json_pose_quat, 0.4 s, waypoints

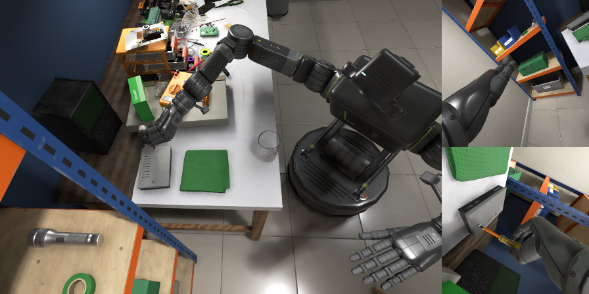R 761 -440 886, 71 -62 -34, 62 78 -12, 14, tips 16 31 124, 21 59 125, 4 60 124, -12 58 121, -27 58 110. L 558 226 879, 39 -14 -91, -85 32 -42, 30, tips 56 -104 75, 27 -144 97, 5 -154 101, -18 -145 98, -39 -121 88. Camera 847 73 1530, -30 -42 -86, -74 67 -7
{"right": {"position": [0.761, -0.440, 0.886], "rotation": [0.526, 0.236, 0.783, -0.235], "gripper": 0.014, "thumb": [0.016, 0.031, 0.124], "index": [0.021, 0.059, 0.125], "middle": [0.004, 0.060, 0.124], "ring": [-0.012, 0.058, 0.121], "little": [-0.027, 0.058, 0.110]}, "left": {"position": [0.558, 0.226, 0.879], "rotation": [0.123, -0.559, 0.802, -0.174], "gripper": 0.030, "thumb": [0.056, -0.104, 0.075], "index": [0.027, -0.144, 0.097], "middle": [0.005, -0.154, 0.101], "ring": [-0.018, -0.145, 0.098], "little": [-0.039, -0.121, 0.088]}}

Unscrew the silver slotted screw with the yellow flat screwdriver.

{"right": {"position": [0.764, -0.438, 0.886], "rotation": [0.466, 0.397, 0.713, -0.341], "gripper": 0.000, "thumb": [0.021, 0.074, 0.102], "index": [0.019, 0.029, 0.109], "middle": [0.004, 0.050, 0.119], "ring": [-0.012, 0.054, 0.119]}, "left": {"gripper": 0.031, "thumb": [0.055, -0.103, 0.074], "middle": [0.005, -0.155, 0.100], "little": [-0.040, -0.123, 0.085]}}
